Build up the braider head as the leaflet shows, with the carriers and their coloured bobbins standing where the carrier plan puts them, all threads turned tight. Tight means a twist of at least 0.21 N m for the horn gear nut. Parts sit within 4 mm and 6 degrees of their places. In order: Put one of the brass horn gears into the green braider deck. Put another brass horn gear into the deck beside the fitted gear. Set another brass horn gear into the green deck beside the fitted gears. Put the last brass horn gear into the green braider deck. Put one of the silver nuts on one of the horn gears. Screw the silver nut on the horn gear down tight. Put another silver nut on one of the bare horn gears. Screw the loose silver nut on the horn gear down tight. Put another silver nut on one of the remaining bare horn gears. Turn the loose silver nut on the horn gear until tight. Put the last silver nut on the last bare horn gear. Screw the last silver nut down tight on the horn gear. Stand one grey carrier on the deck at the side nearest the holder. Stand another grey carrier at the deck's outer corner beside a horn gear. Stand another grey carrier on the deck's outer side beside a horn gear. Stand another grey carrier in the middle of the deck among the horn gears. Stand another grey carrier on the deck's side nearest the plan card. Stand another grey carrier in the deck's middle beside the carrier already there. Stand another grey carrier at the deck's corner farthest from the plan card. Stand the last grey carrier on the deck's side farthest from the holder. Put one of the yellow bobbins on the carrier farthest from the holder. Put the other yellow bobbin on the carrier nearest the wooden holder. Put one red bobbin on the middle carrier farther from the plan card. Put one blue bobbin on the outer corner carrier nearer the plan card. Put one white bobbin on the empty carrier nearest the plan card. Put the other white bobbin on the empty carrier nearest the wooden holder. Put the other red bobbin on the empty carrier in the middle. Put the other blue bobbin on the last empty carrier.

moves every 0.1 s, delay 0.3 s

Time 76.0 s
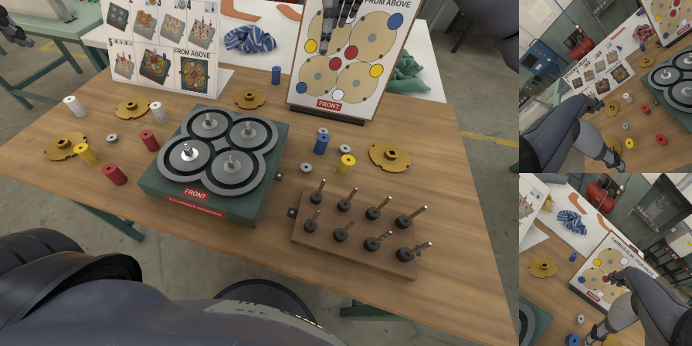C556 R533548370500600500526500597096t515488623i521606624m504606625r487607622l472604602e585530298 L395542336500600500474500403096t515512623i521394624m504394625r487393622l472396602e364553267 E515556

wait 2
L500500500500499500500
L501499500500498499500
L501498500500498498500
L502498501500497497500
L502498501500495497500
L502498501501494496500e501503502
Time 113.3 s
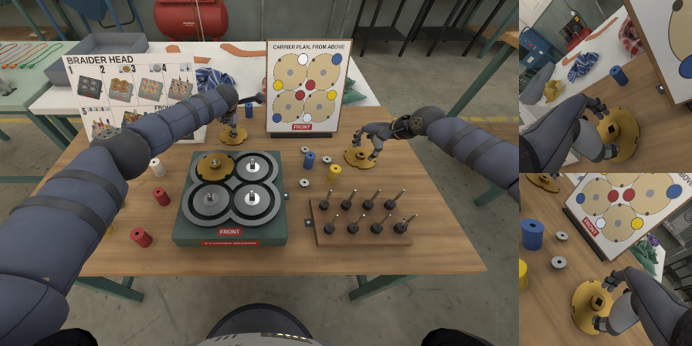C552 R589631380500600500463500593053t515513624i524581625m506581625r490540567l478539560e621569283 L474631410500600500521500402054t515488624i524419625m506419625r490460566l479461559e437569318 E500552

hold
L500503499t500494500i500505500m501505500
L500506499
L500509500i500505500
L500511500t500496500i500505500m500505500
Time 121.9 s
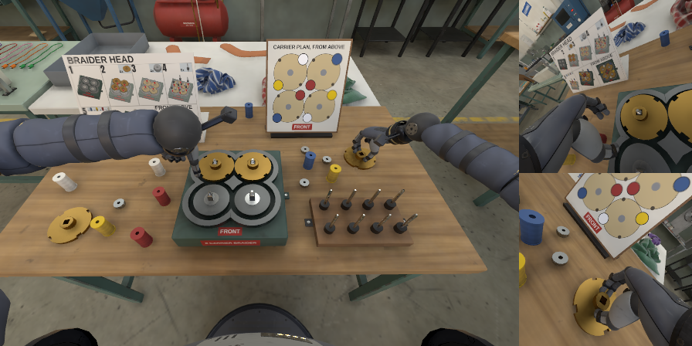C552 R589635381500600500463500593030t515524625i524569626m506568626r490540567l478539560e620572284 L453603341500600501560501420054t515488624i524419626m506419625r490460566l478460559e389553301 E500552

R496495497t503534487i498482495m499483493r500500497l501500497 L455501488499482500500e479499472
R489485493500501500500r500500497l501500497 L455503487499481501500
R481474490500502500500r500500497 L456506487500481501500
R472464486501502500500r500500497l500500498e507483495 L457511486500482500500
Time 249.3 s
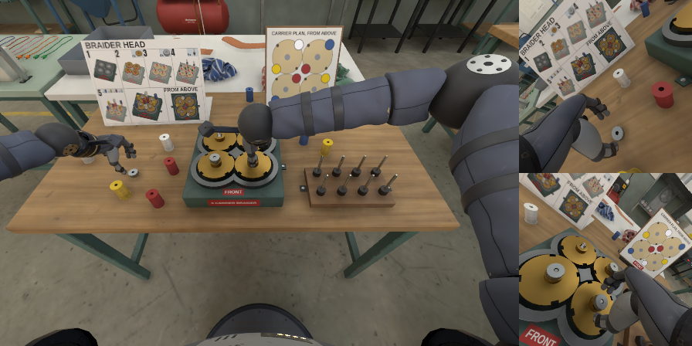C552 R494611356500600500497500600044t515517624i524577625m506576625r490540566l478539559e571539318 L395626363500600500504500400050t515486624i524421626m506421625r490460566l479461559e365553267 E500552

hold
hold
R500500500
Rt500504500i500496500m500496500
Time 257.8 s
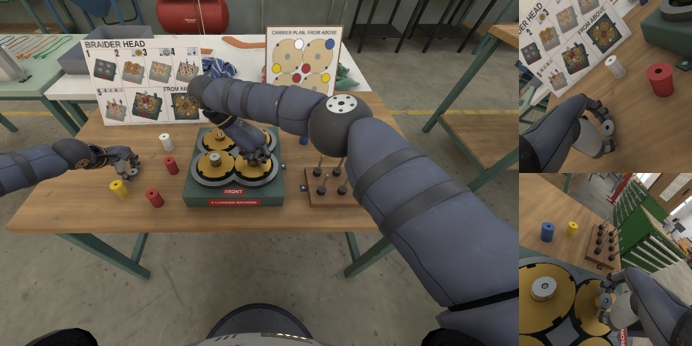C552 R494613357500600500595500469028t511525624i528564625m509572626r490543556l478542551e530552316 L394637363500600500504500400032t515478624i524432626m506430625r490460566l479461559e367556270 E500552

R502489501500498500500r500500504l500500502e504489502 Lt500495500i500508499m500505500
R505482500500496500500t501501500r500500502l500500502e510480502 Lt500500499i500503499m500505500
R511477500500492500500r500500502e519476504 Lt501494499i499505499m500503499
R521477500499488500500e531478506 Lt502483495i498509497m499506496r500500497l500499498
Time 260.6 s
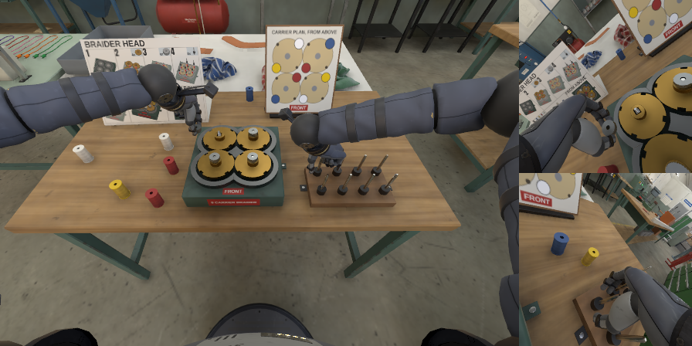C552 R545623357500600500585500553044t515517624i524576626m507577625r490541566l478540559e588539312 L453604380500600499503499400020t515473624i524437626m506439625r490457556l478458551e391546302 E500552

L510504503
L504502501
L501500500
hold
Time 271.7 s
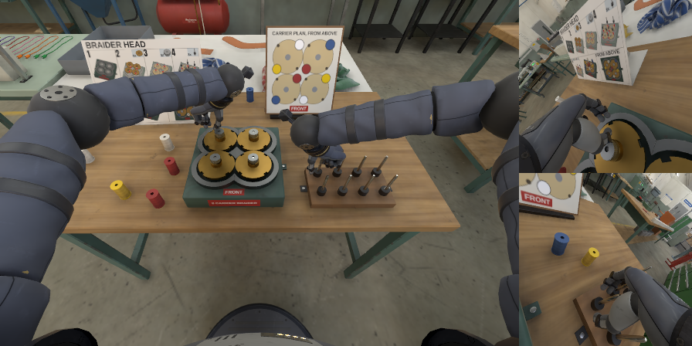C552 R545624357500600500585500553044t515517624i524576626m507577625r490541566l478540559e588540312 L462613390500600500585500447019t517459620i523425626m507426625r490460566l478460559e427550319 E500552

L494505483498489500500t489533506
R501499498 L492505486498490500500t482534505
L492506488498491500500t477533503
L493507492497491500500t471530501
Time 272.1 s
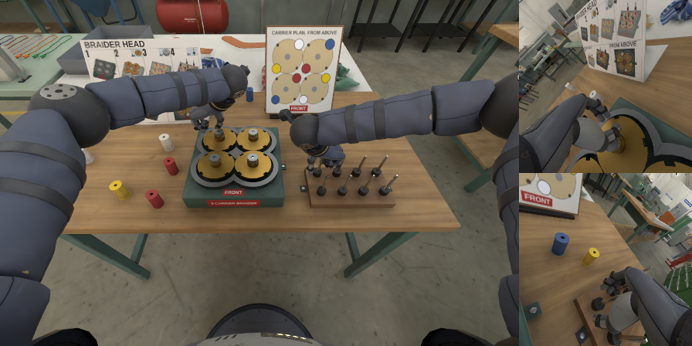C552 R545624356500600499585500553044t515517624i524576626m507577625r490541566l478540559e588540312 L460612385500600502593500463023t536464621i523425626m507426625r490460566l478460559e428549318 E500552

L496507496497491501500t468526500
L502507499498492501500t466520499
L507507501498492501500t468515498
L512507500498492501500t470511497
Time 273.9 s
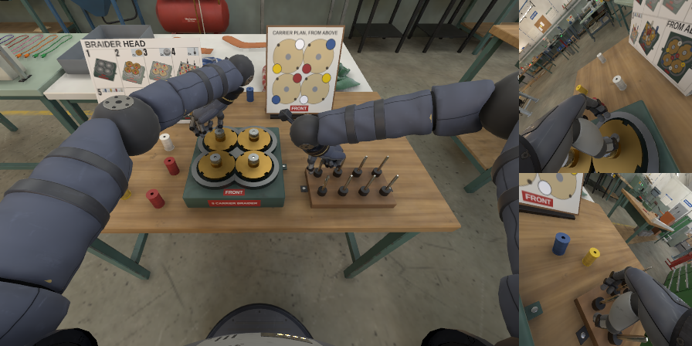C552 R545624356500600499585500553044t515517624i524576626m507577625r490541566l478540559e589540312 L460613384499600502598501521035t523476623i523425626m507426625r490460566l478460559e447555319 E500552

L502496501t474518496
L505489499t478516496
L509486496499506499500t481511496
L514486491499509499500t485503497e488487502
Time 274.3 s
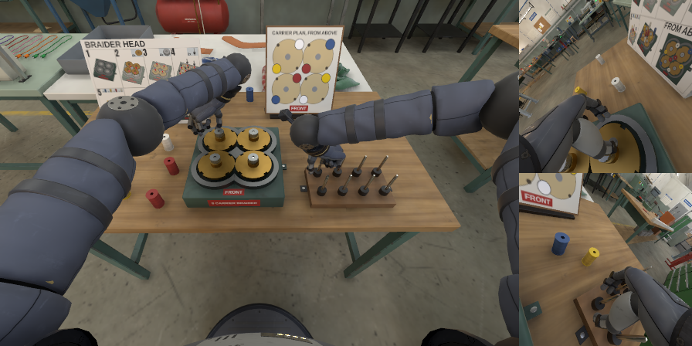C552 R545624356500600500585500553044t515517624i524576626m507577625r490541566l478540559e589540312 L458613387499600501598501520041t514482624i523425626m507426625r490460566l478460559e449555319 E500552

R499498498 L516491488499511499500t493494498
L517499490500512499500t513488503
R499501501 L513508495500509499500t519488504
L508514498499505500500t517490503
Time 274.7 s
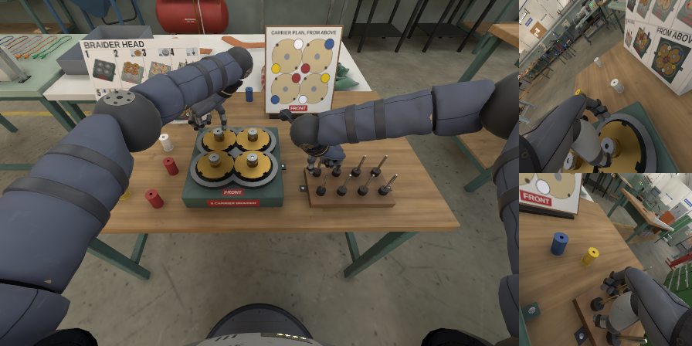C552 R544624356500600500585500553044t515517624i524576626m507577625r490541566l478540559e588540312 L460608386499600500599501514056t495496621i523425626m507426625r490460566l478460559e446552320 E500552

L504514499
R501500499 L502510499t504497500
L501506499
L500502500
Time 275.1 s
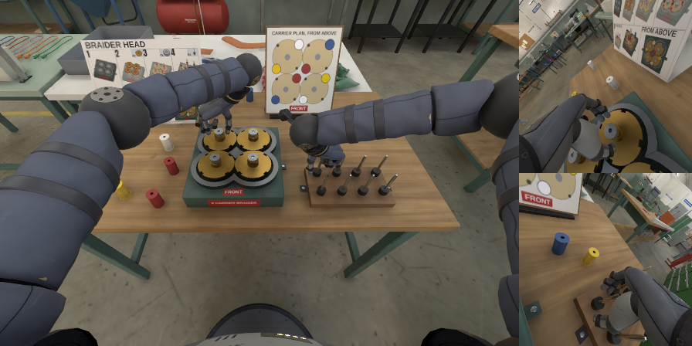C552 R544624357500600500585500553044t515517624i524576626m507577625r490541566l478540559e588540312 L466611383500600500600500501043t511484624i523425626m507426625r490460566l478460559e444552320 E500552

hold
hold
L501499500501500499500
L501498500501498499500
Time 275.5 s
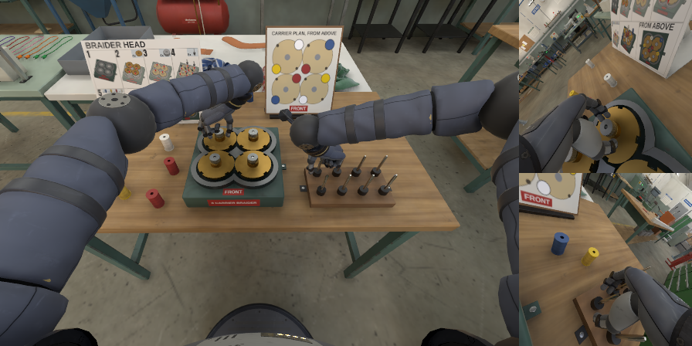C552 R545624357500600500585500553044t515517624i524576626m507577625r490541566l478540559e588540312 L466614383500600499600500500040t515481624i523425626m507426625r490460566l478460559e444554320 E500552

L501499500500487499500
L501500500500476500500
L501500500500480500500
hold
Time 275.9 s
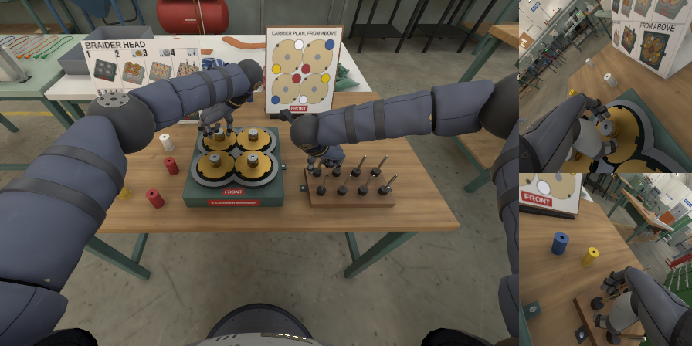C552 R545624357500600500585500553044t515517624i524576626m507577625r490541566l478540559e588540312 L467613384501600500600499504040t515481624i523425626m507426625r490460566l478460559e444553320 E500552

hold
hold
hold
Lt500498500i500504500m500503500
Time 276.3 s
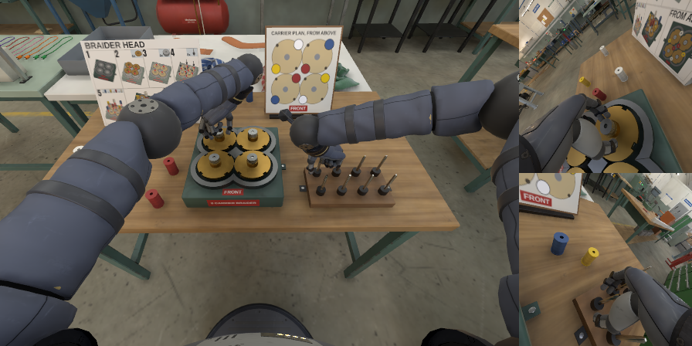C552 R544624357500600500585500553044t515517624i524576626m507577625r490541566l478540559e588540312 L467613383501600500596499526040t515481624i523425626m507426625r490460566l478460559e455556319 E500552

Lt500495500i500507500m500505500
Lm500505500
Lt500495500i500507500m500505500
Lt500496500i500507500m500505500
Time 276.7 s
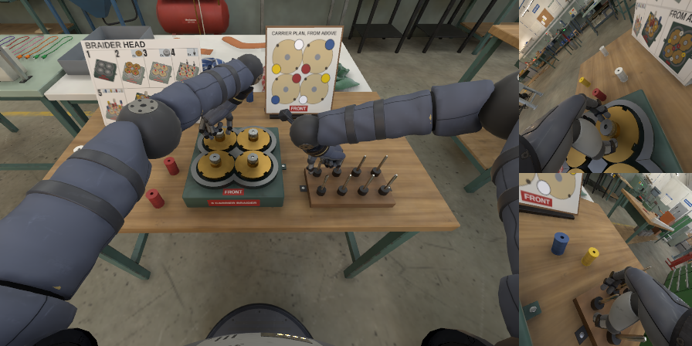C552 R544624357500600500585500553044t515517624i524576626m507577625r490541566l478540559e588540312 L467613384501600500597499526038t515480624i523427626m507427625r490460566l478460559e455556319 E500552

Lt500496500i500507500m500505500
Lt500495500i500502499m500506500
Lt499500500m500506500
Lt500493498i499508498m500503498
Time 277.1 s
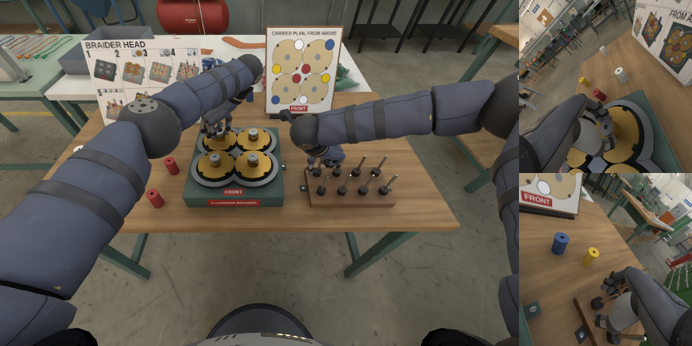C552 R545624357500600500585500553044t515517624i524576626m507577625r490541566l478540559e588540312 L467613384501600500597499526026t515475625i523434626m506434626r490460566l478460559e455556319 E500552

Lt500492498r500500498l501500498
L501501500500501500500t501492498r500500497
L501501500500511500500t501491498m499504498
L501501500500523500500t501490498i499508498r500499498l500500498
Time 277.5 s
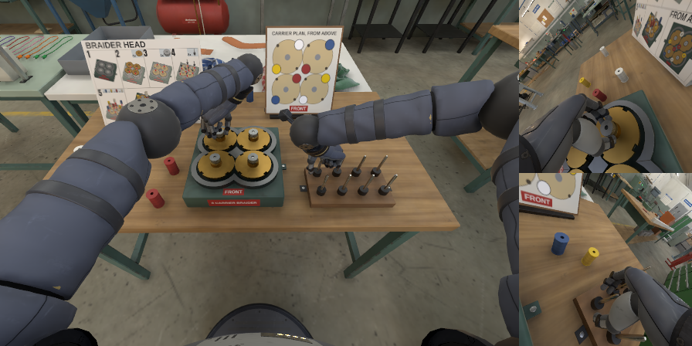C552 R545624357500600500585500553044t515517624i524576626m507577625r490541566l478540559e588540313 L467613384501600500597499526023t515474625i524436626m507436626r490460566l478460559e455555319 E500552

L500501500500530500500i499509497m500505498r500499498l500500498e460491502
L500501500500537500500t501489497i499510497m500505498r500499498
L501501500500543500500t501487497i499510497m500506498r500499498l500499498
Re500499500 L501501500500547499500e453486494
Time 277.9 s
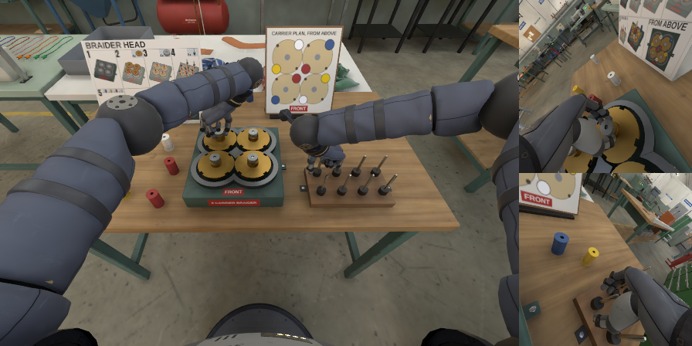C552 R545624357500600500585500553044t515517624i524576626m507577625r490541566l478540559e588540313 L467613384500600500600500504022t515473624i524436626m506436625r490460563l479460557e447554320 E500552

L501500500500549499500t501485496i498511497r500499498l500499498
L501501500500549500500
L502501500500548500500t501483495i498512496m501508497r500499498l501500498e458494486
R501500500 L501501499500548499500t501482495i498513496r500499498
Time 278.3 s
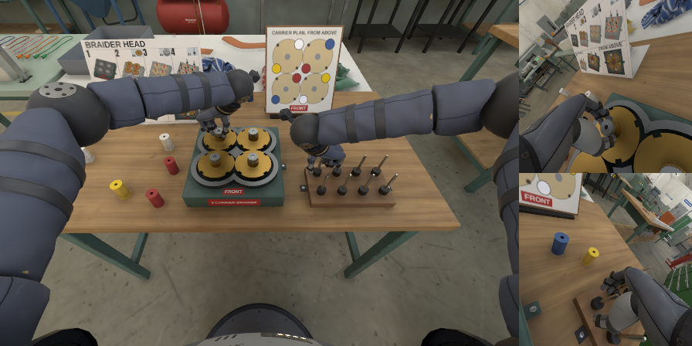C552 R545623357500600500585500553044t515517624i524576626m507577625r490541566l478540559e588540312 L467613384500600501581500441022t515473624i524436626m506436625r490459561l478459554e428549319 E500552

L502501499500548499500i498514496m500509497
L502501499500546499500t500480494r500500498e472499486
L502501499499543500500t501480493i498515495m500510496l500499499
L502501499500540500500e487497492
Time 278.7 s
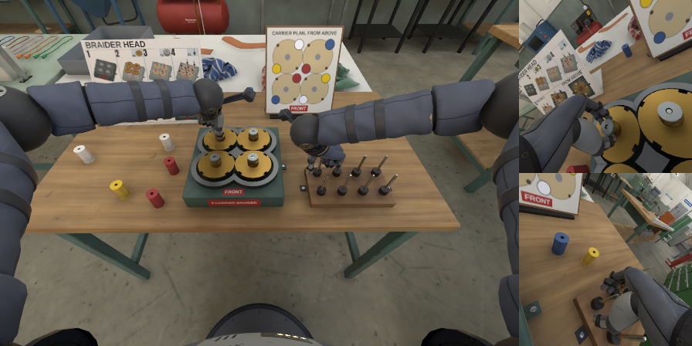C552 R545623357500600500585500553044t515517624i524576626m507577625r490541566l478540559e588540312 L466613384500600501521501402021t516472624i524436626m506436625r490457558l479459552e409546313 E500552

L502501498500536499500
L501501498499533499500
L501501498499532499500
L502501498499533500500
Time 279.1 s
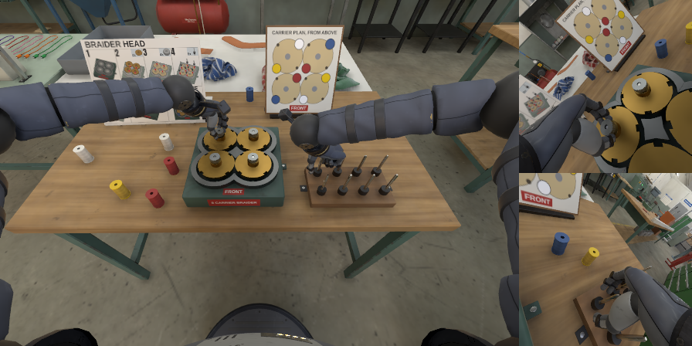C552 R545623356500600500585500553044t515517624i524576626m507577625r490541566l478540559e588539312 L467612384500600501458501409021t515472624i524436626m506436625r490458557l478458551e400544308 E500552

L502500498499534500500e509531504
L501501498499536500500e517536507
L500501498498541500500t502478493r500499499
L501501497498538500500
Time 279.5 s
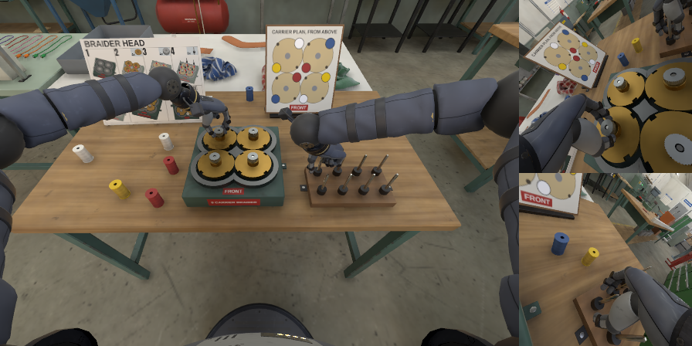C552 R545623356500600500585500553044t515517624i524576626m507577625r490541566l478540559e589539312 L467612384500600502420501440021t515472624i524436626m506436625r490458557l478458551e399551307 E500552

L501501496499521500500
L501500497499507500500
L500500497
hold
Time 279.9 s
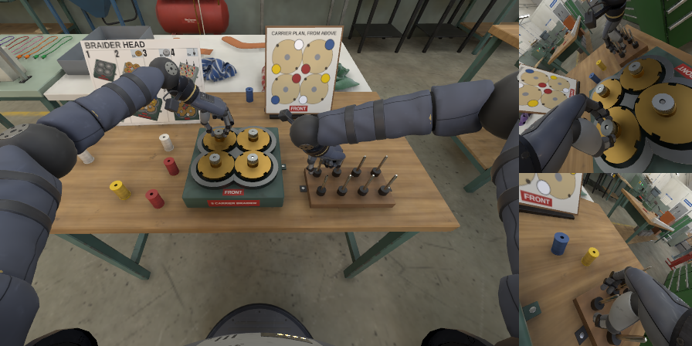C552 R544624356500600500585500553044t515517624i524576626m507577625r490541566l478540559e588540312 L467613384501600501401501489021t515473624i524437626m506437625r490457556l478458551e409562312 E500552

hold
Lt501486497i498509498m500506498
Lt500498500i500501500m500501500
Lt500501500i500499500m500499500
Lt500502500i500497500m500497500
Lt501503500i500496500m500496500
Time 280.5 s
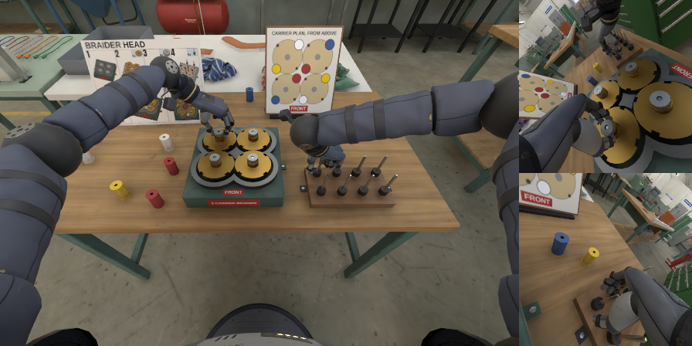C552 R545624356500600500585500553044t515517624i524576626m507577625r490541566l478540559e588540312 L467613384501600501400502492022t514473624i524436626m506437625r490457556l478458551e411562313 E500552

Lt501505500i500492500m500493500r500501501l500501501
Lt501508500i500491500m500491500r500500503l500502504
Lt501504500i500494499m500493500r500502506l500501503
Lr500501503l501502504
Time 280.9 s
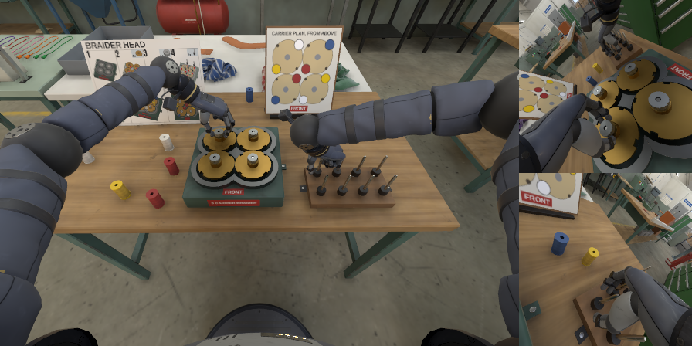C552 R545624357500600500585500553044t515517624i524576626m507577625r490541566l478540559e588540312 L467613384501600500400501492028t514476624i524433626m506433625r490457556l478458551e411562313 E500552

Lr500503504l501501504
Lr500501505l501501504
Ll500500503
L500501499500492501500r500500502
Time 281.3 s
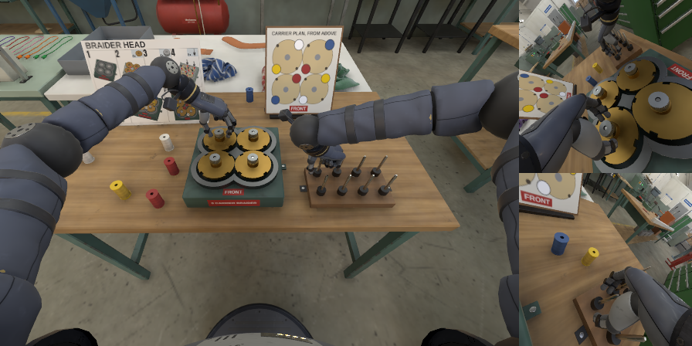C552 R545624357500600500585500553044t515517624i524576626m507577625r490541566l478540559e588540312 L467613384501600500400501491041t515481624i524426625m506425625r490459561l479461555e411562313 E500552

L500501500500474501500r500500501l500500501
L499500500500461500500
L499499499500460499500
L500499499500463499500e481485490
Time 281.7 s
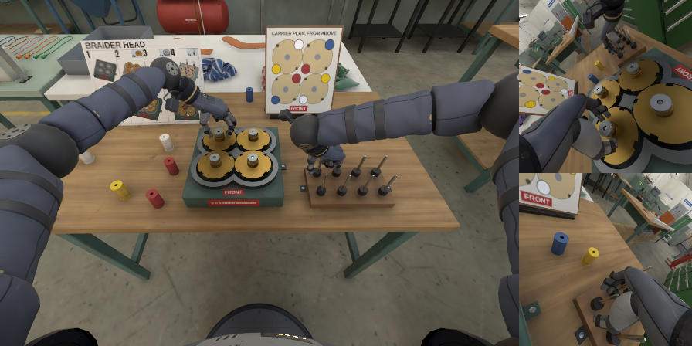C552 R544624357500600500585500553044t515517624i524576626m507577625r490541566l478540559e588540312 L467614383500600500402500481040t515481624i524426625m506425625r490460565l479461559e409562312 E500552

L501499500500464500500
L501500500500464500500
L501500500500464499500e501497501
L500500500500461499500
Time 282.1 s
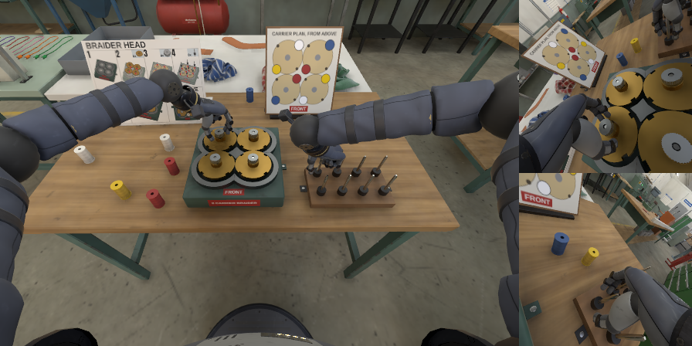C552 R545624357500600500585500553044t515517624i524576626m507577625r490541566l478540559e588540313 L467614384500600500429500430040t515481624i524426625m506425625r490460566l479461559e399558307 E500552

L500500500500458500500
L500500500500455500500e521497513
L501500500499452500500
L501499501499451501500
